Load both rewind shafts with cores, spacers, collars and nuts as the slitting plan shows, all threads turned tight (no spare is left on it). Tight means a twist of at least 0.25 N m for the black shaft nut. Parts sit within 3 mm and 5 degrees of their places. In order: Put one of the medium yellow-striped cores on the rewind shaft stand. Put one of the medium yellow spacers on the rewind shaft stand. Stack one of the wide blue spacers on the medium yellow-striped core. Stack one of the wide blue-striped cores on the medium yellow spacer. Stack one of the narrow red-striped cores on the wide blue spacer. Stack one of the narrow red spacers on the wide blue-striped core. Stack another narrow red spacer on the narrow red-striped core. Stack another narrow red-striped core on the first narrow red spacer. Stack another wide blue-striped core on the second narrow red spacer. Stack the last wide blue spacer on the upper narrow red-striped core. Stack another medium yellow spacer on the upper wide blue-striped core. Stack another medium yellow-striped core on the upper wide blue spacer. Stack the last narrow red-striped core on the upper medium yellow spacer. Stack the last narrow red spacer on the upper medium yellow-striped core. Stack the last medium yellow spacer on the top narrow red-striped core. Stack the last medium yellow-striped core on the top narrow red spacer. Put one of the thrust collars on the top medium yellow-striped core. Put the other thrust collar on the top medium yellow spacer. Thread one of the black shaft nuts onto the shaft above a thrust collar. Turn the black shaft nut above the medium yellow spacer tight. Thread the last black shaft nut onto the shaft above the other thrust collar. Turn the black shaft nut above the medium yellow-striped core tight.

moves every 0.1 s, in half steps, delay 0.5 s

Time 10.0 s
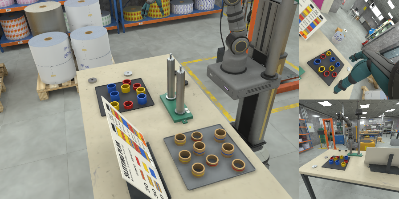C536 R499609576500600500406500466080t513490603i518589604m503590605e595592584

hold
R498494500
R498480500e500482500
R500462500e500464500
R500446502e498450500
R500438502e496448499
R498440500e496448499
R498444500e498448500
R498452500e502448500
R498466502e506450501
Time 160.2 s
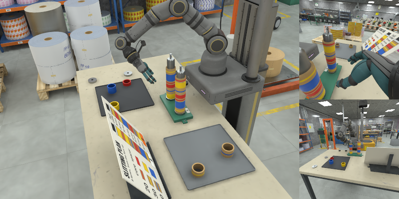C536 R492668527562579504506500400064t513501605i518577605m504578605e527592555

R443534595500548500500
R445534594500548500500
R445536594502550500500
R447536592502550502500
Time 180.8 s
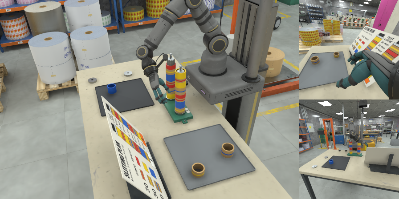C536 R509669481559579481469500405064t512501605i518577605m503577605e539583547

R539548372499500504500
R541546372499500504500
R541544372501498504500
R540546380
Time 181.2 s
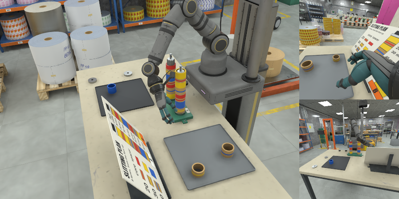C536 R514678459558580482469500405064t512501605i518577605m503577605e533589538

R540548394499498504500
R534544424
R526538455
R515522480
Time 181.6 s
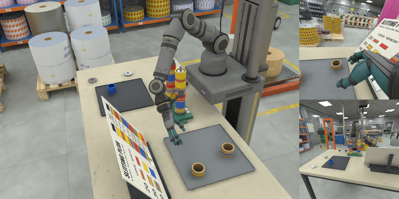C536 R521687438556581483470500404064t512501605i518577605m503577605e529599526

R507510493
R502502498500500502500
hold
hold
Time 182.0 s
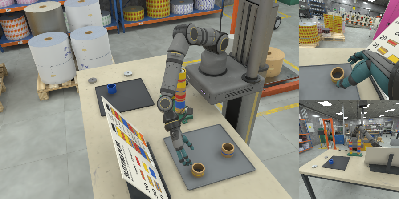C536 R527695421555582484472501404064t512501605i518577605m503577605e530611513

R508514499
R517532496
R523548493
R523550493t500502500i500497500m500497500
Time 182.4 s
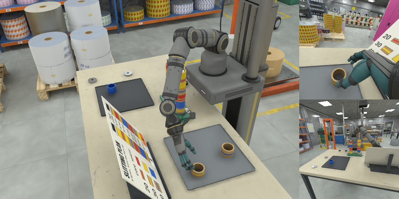C536 R528697419555582484472500404064t512501605i518577605m503577605e531613511

R521544495t500504500i500495500m500495500
R514534498
Rt500504500i500495500m500495500
R502508500t500504500i500495500m500495500
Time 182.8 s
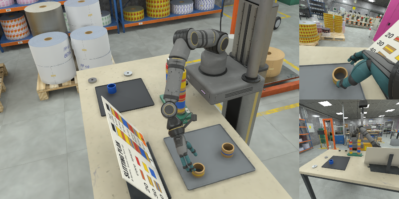C536 R530701418555582484472500404064t512501605i518577605m503577605e531615510

Ri500495500m500495500
R500498502t500504500i500495500m500495500
Rt500504500i500495500m500495500
Rt500504500i500495500m500495500
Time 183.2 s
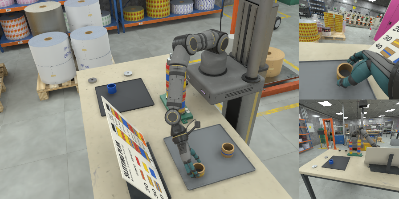C536 R533708417555582484472500404056t513504605i518573605m503573605e530620508

Rt500499500i499500500m500498500
Rt500507499i499496499
Rt501516499i499492499m500496499
Rt501523497i500487498m500494498
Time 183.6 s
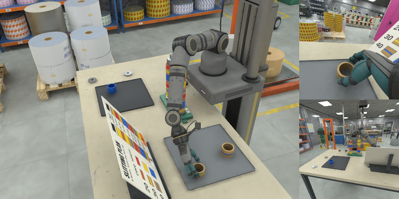C536 R534709417555582484472500404047t513507605i518567605m503567605e530621508

Rt501520497
Rt501521496i500485497m500491498
hold
hold
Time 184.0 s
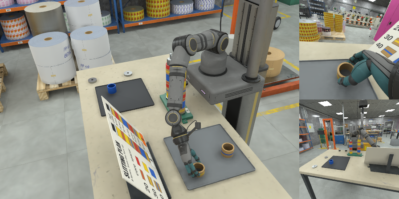C536 R534709417555582484472500404045t513508605i517565605m503566606e530621508

R500498502
hold
hold
R497470508
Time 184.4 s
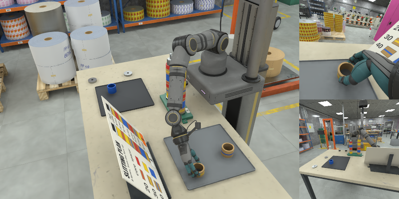C536 R534709417554582484472500404042t512511605i518565605m503565605e530621508

R494440515498498500500
R485414538498496500500e508424531
R475404563500492500500e508412547
R468404587500490498500e508408562
R465406598500490498500e507414570
R464412604500490498500
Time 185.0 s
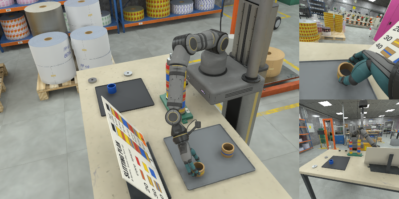C536 R533706417554582484472500404042t512510604i518564605m503565605e530620508

R464414606502492500500
R463416608502492500500
R465418610
R467420613500496498500
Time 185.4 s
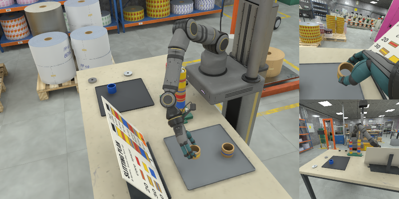C536 R529691428555582485475499403041t512510604i518564605m503565605e530606516

R469420613500496498500
R471420613
R471420613
R472422615502500498500
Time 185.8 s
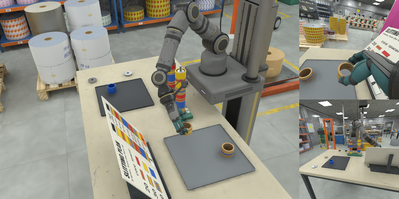C536 R523676446555583488479499402041t512510604i518564605m503565605e533593529

R474422616
R478426618502502498500
R480428620500502498500
R483434625500504498500
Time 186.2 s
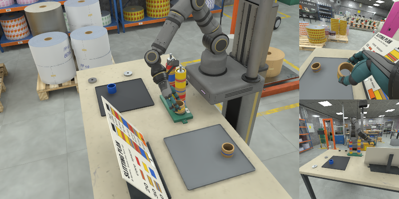C536 R518662465555582488481499402041t512510604i518564605m503565605e541583540

R489440628500504498500
R495450630500504498500
R500458633500504498500
R506468636500506498500
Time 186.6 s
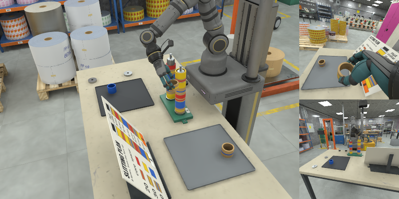C536 R514649485555583488479500402041t512510604i518564605m503565605e551577548

R512478637502506498500
R515488631502506498500
R516496621
R513502597500502498500
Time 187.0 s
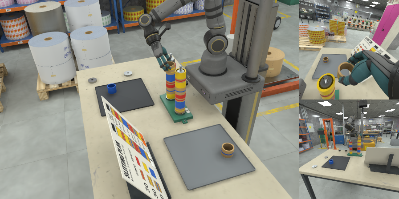C536 R513640506555582486476499403041t512510604i518564605m503565605e561574552

R509504568
R505504537
R502502516502500500500
hold
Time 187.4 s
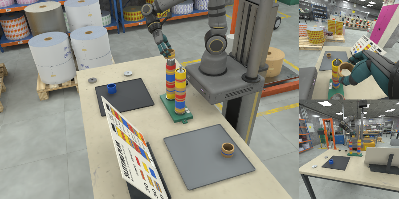C536 R515636529554582484472499404041t512510604i518564605m503565605e567573554

hold
hold
hold
hold
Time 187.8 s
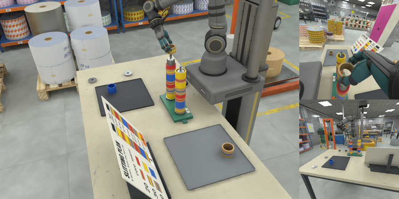C536 R517637540555582483471499404041t512510604i518564605m503565605e567573556

R498500500
R498502498
hold
R498500500
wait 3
R498518502
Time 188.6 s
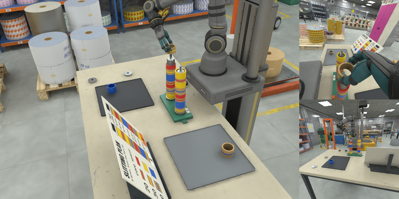C536 R517637540554582484471500404041t512510604i518564605m503565605e567573556

R498538502
R498554502
R498558502
R498554500
R500550500
R500538500500500500500
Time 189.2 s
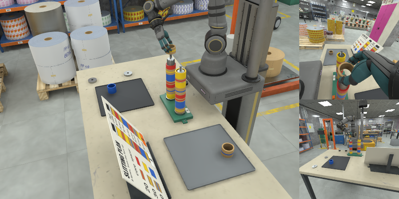C536 R517637540554582484471500404041t512510604i518564605m503565605e567573556

R500528502t501516498i499489498m501493498
R498516502t500505500i500496500m500498500
Rt500499500i500501500m500501500
Rt500499500i500501500
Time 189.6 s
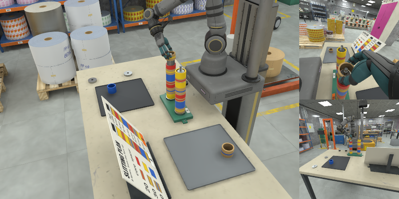C536 R516647541555582484471500404041t512510604i518564605m503565605e563574557

Rt499498500i500502500m500502500
Rt499498500i500502500m500502500
Rt499495500i500506500m500507500
Rt500491500i499511500m500511500
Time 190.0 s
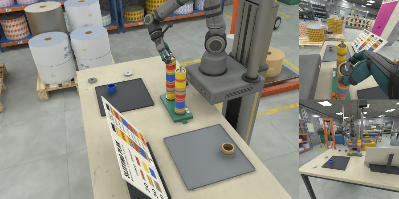C536 R517652540555582483471500404042t513510604i518565605m503565605e560574557

Rt500494500i499509500m500509500
hold
hold
hold
R473496508
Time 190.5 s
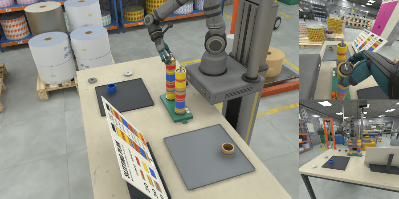C536 R517653541555582484471500404050t512506605i519569605m503569605e560574557

R446494523500502502500t500498500i500502500m500502500
R421502546501506506500
R412518569505512511500
R414532585506516515500
R419542594508518519500
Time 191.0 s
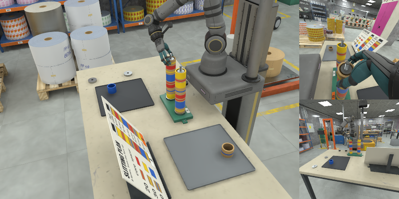C536 R517653541555582484471500404064t512501605i518577605m503578605e560574557

R423548597507518521500
R424550599509520521500
R426550599511520522500
R426550599511520522500
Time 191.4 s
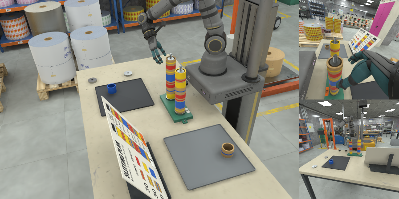C536 R505653547552584483469500405068t512499605i518579605m503579605e551577560

R428552599511518522500
R430554600513518522500
R430556600513520522500
R432556600515520522500
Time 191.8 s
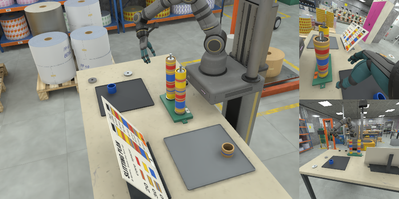C536 R491661563540589481459500409068t512499605i518579605m503579605e541582566

R434558600515520522500
R434558600517520522500
R434560600517520520500
R437562596517520520500
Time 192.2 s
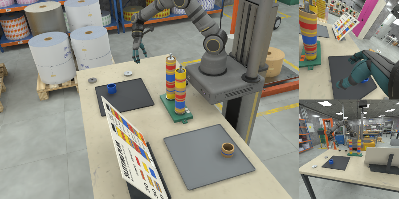C536 R479670580528595483449500414068t512499605i518579605m503579605e534590573

R444566587516518518500
R452568572514516516500
R467562548511510512500
R480550528507506507500
